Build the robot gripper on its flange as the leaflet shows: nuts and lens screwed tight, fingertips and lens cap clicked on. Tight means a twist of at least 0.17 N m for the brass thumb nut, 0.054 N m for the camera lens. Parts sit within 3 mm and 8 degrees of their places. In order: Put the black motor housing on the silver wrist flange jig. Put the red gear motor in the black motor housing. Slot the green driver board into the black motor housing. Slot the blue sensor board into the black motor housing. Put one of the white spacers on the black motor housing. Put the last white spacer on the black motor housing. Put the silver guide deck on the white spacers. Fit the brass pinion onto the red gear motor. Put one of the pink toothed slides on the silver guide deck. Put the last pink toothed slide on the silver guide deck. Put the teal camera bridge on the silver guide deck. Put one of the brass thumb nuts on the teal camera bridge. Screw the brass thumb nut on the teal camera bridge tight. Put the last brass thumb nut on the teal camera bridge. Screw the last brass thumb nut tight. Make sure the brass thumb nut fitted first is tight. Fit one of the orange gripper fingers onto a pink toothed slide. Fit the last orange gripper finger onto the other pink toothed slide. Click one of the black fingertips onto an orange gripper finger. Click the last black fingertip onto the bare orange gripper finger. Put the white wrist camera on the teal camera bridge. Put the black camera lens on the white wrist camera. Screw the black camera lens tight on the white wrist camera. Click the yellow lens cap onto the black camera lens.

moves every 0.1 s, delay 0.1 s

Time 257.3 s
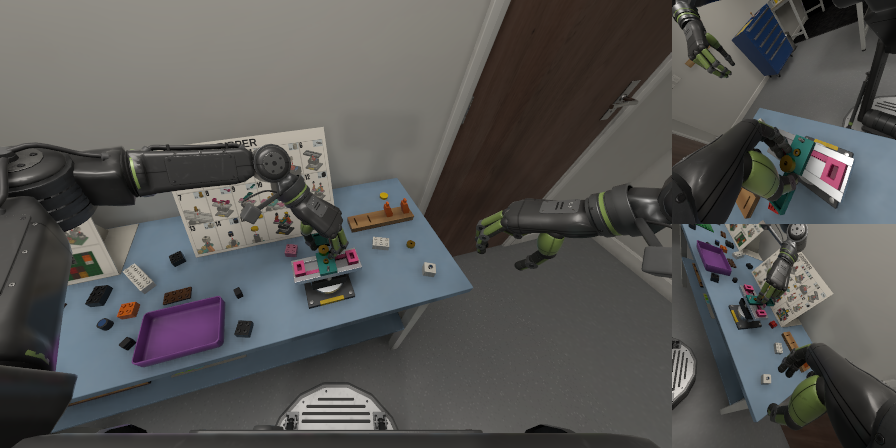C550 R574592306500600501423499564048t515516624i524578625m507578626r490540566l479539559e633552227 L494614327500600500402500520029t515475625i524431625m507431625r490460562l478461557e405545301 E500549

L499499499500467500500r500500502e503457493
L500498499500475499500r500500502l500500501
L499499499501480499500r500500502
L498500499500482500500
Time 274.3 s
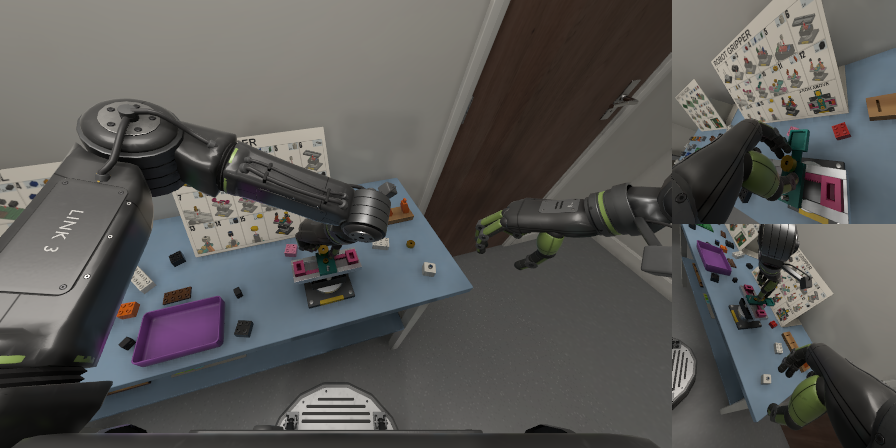C550 R574592306500600501423499564048t515516624i524578625m507578626r490540566l479539559e633552228 L494614326499600500576501435029t515475624i523431626m506431626r490460566l478461559e442540311 E500549

Lt500495500i500506500m500506500
Lt500498499i500502499m500502499
Lt501490497i500506498m500505497r500500499l501500499
Lt502480493i499510496m499509495r500500497l501500497
Lt502474491i498513496m499512495
Li498513496r500500497
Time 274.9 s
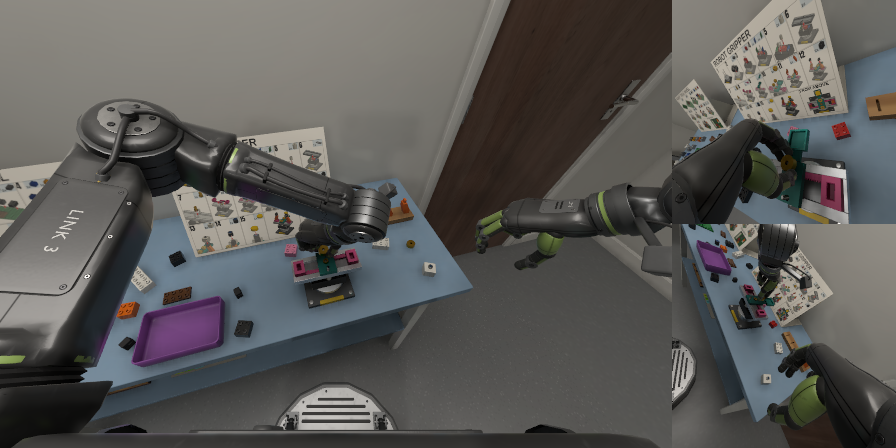C550 R574592306500600501423499564048t515516624i524578625m507578626r490540566l479539559e633552228 L494614326499600500576501434017t515469624i524437625m506438624r490460564l479460558e442540311 E500549

L499499500500508500500t503476491r500500497l500500498
L499499500500529500500i498514495m500512495l500500498
L498499499500546499500t504478492i498513496m500510496r500500497l500500498e468488495
L498499499500552499500t503479493i498512496r500500497l500499498
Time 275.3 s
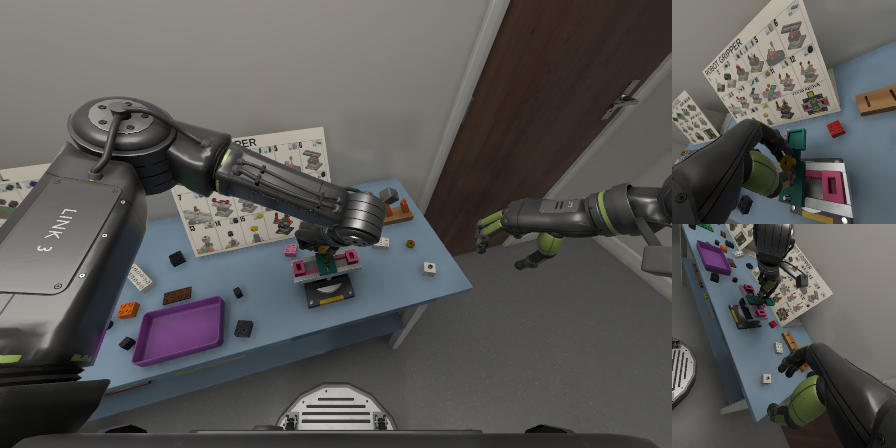C550 R574592306499600501423499564048t515516624i524578625m507578626r490540566l479539559e632552228 L494614327499600500554501416016t514469624i524438625m506439625r490460561l479460555e434537310 E500549

L499499499500553499500t503481494i498511497m499508497l500499498e457488488
L499499499500552500500t502483494i498509497m499507497r500499498l500499498
L500499499499553500500t501486496i499508498m500505498r500499498l500499498e455495483
L499500499499553500500t501487496i499508497m500504498e460493482
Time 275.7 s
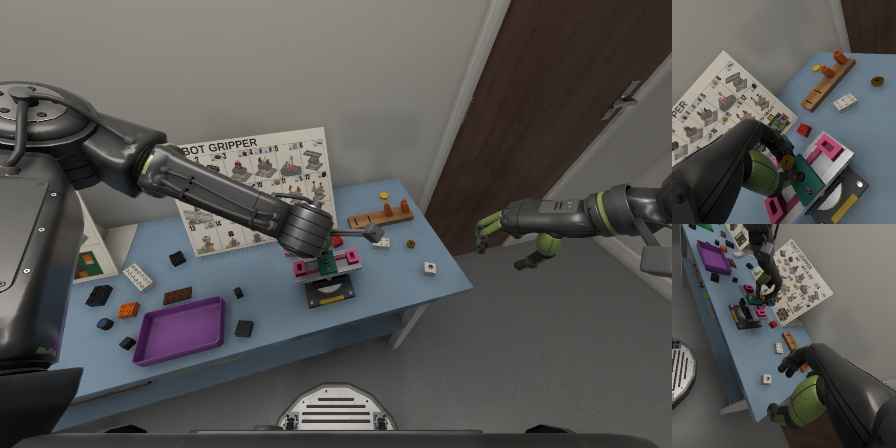C550 R574592306500600501423499564048t515516624i524578625m507578626r490540566l479539559e633552228 L494614327499600501478500403016t516469624i523437626m506439625r490459558l478459552e416533304 E500549

L499500498500548499500m500505498r499499499
L500500498500537499500
L500500498499528499500t501484495i498510497m500507498r500498499e500484494
L500500497499524499500t501479492i498513496m500509496
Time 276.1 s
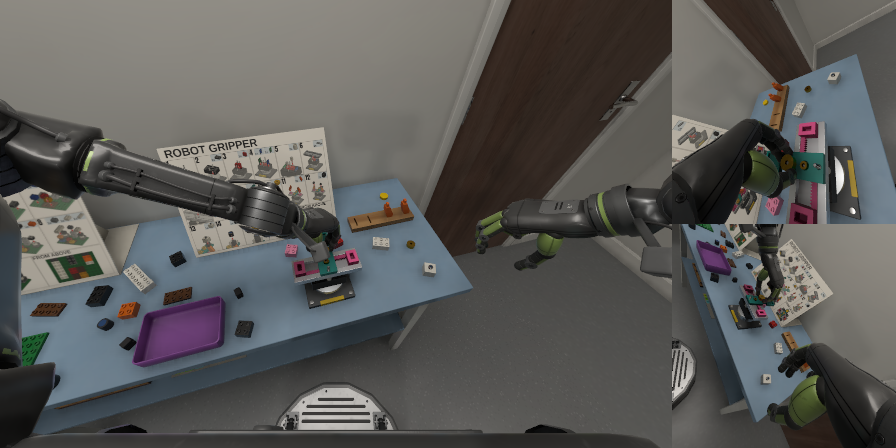C550 R574592306500600501423499564048t515516624i524578625m507578626r490540566l479539559e633552227 L494614327499600501424500435016t516469624i524437625m506439625r490458557l478459551e409528299 E500549

L499500497499523499500t502477492m500510496r500499499
L499500498500521500500e514479498
L500499498500517500500t503478492
L500499498500516500500t503480493i498512496m500509496
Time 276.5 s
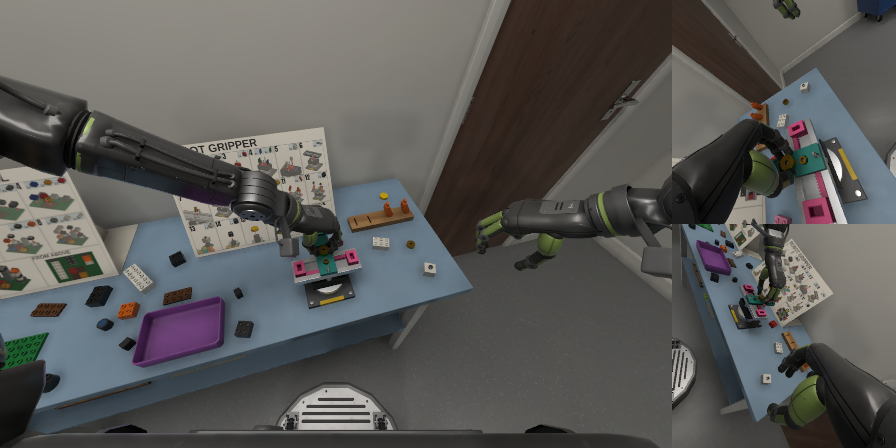C550 R574592305499600501423499564048t515516624i524578625m507578626r490540566l479539559e633552227 L493614327500600501407500463016t515469624i524438625m506439625r490457556l478459551e412522298 E500549

L499500498500516499500t502481494i498511497m500507497
L499499498500516499500t502483494i499510497
L499499498499516500500t502484495i499509497m499506498
L500500498500516501500t502486496
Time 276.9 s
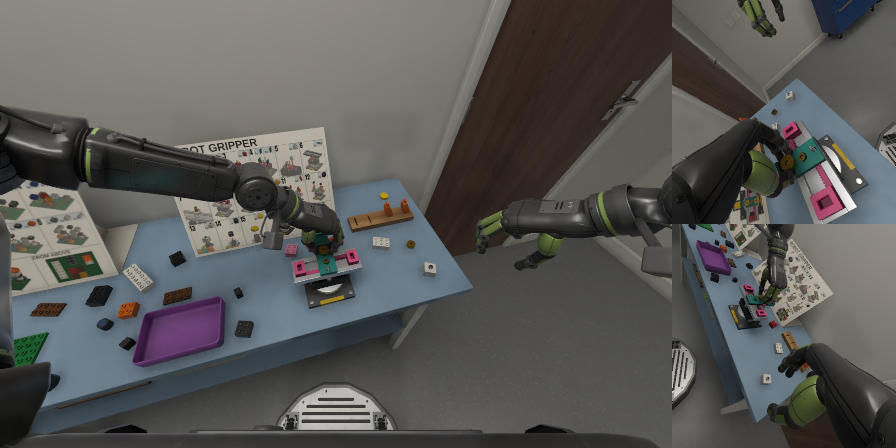C550 R574592305500600501423499564048t515516624i524578625m507578626r490540566l479539559e633552227 L494614327501600501401501485016t515469624i524437626m507438625r490457556l478459551e405535299 E500549

L499500498500524500500m500506498
L499499498500536500500m500505498
L498499498500544500500i499508498e517530513
L499499499500549500500
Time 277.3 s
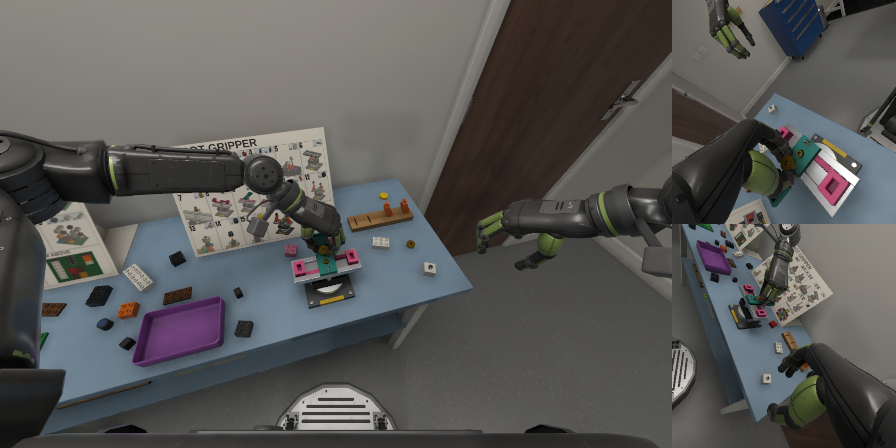C550 R574592305500600501424499564048t515516624i524578625m507578626r490540566l479539559e633552227 L494614327500600501404500527017t515470624i524438625m506439625r490457556l478459551e408548303 E500549

L499499499499553500500e542515519
L499499499499554500500
L499499499500553500500t501487496m500504498e550505515
L499499499500554500500t501488496i498508497
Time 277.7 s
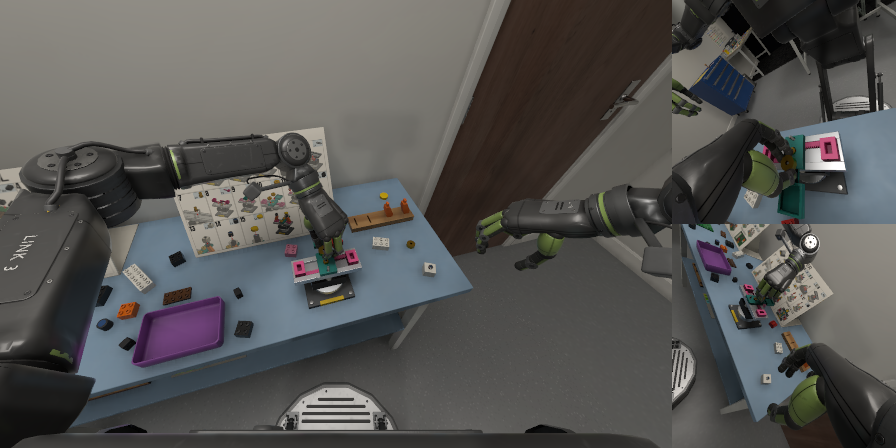C550 R574592305500600501423499564048t515516624i524578625m507578626r490540566l479539559e633552227 L494614327501600499450501587016t516469624i524437626m506439625r490457556l478459551e426553310 E500549

L498499499500551500500e548497508
L498499499500545500500
L499498499501534501500t501482494i499510497m500506498
L499498500501517501500t502476491i498514495m500509496
